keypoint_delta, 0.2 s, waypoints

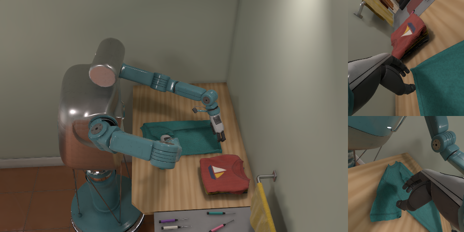R -22 1377 1134, -2 99 13, -17 -14 98, 37, tips 15 21 125, 21 73 126, 4 73 126. L 247 1378 1235, 10 99 12, -43 -7 90, 36, tips 15 -22 124, 21 -73 126, 4 -73 126. Base. Camera 2220, 1 71 71, 100 -2 0

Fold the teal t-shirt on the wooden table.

R501504491500499492501505484t500500500i500500500m500499500 L501505491499502495503498487t500501500i500500500m500500500
